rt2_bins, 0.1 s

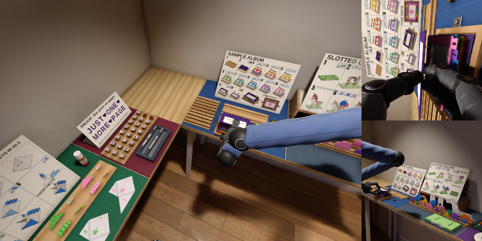R 739 -228 875, 90 -29 -33, -31 11 -95, 0, tips 0 -10 176, 15 9 178, -15 9 178. Base. Camera 134 1 1587, 66 6 -75, 9 -100 0

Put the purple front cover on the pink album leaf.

0 128 128 126 128 128 128 255 128 128 128 128 128 128 128 128 128 128 128 128
